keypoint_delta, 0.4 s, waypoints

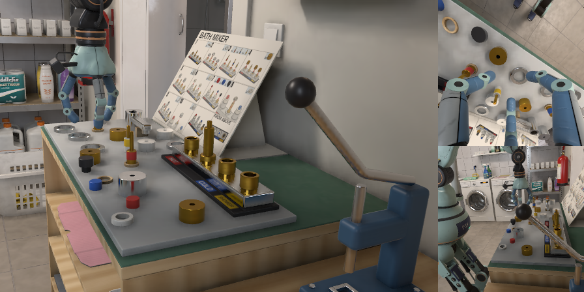R -253 230 947, 0 100 0, -49 0 87, 61, tips 0 -39 147, 33 19 146, -33 19 146. Base. Camera 325, 1 28 96, 100 -5 0

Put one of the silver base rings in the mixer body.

R488543530503499497498499504t500500500i501501500m499501500
